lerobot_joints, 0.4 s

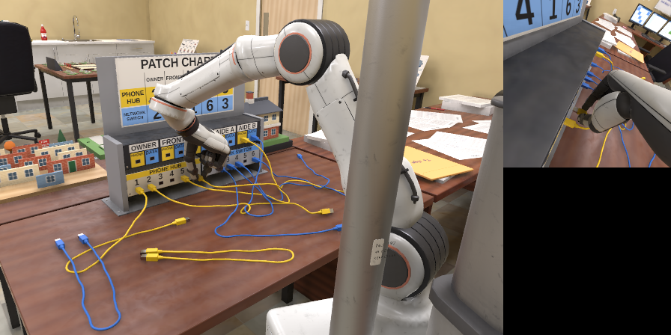R joints -33 28 88 -65 77 102, 682 231 76, 22 10 -97, 39 -92 -1, 2, tips 23 48 177, 23 79 178, 9 64 88, -14 61 79, -31 59 72. Torso joints 330. Base. Camera -389 388 508, 90 -26 -36, -27 -96 2
{"j1.pos": -32.9, "j2.pos": 27.6, "j3.pos": 87.7, "j4.pos": -64.8, "j5.pos": 77.3, "j6.pos": 101.8, "grip.pos": 1, "thumb_x.pos": 22.6, "thumb_y.pos": 48.1, "thumb_z.pos": 176.8, "index_x.pos": 23.2, "index_y.pos": 78.7, "index_z.pos": 178.1, "middle_x.pos": 9.5, "middle_y.pos": 63.9, "middle_z.pos": 88.4, "ring_x.pos": -14.3, "ring_y.pos": 61.2, "ring_z.pos": 79.1, "little_x.pos": -31.1, "little_y.pos": 59.1, "little_z.pos": 72.0, "t1.pos": 330.5, "forward.pos": 0.0, "left.pos": 0.0, "turn_left.pos": 0.0}

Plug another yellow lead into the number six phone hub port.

{"j1.pos": -32.8, "j2.pos": 28.8, "j3.pos": 85.9, "j4.pos": -64.9, "j5.pos": 78.1, "j6.pos": 101.1, "grip.pos": 0, "thumb_x.pos": 24.4, "thumb_y.pos": 59.0, "thumb_z.pos": 173.7, "index_x.pos": 24.9, "index_y.pos": 68.0, "index_z.pos": 174.3, "middle_x.pos": 9.5, "middle_y.pos": 63.9, "middle_z.pos": 88.2, "ring_x.pos": -14.5, "ring_y.pos": 61.3, "ring_z.pos": 78.7, "little_x.pos": -30.4, "little_y.pos": 59.0, "little_z.pos": 72.4, "t1.pos": 330.5, "forward.pos": 0.0, "left.pos": 0.1, "turn_left.pos": 0.0}
